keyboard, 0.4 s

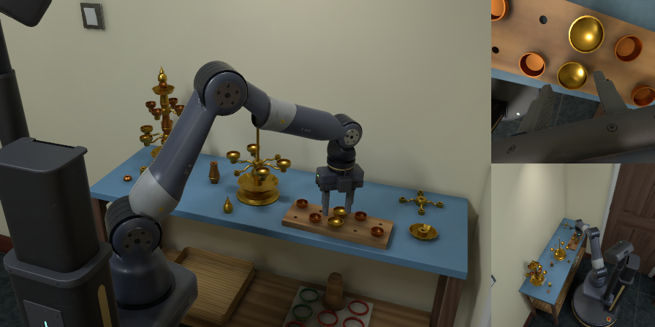R 229 703 1096, 0 100 1, 98 0 17, 50. Base. Camera 774, -1 46 89, 100 1 0

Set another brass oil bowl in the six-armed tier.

> f5 s1
